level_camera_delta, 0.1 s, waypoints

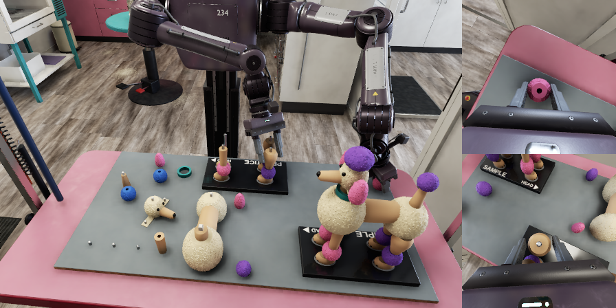R 118 571 687, 22 85 -48, -91 0 -42, 52. L 470 670 671, 41 91 11, 25 0 -97, 41. Base. Camera 703, 0 63 77, 100 0 0

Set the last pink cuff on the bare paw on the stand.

R500499500499500500500 L500499499500500500485 B500500500
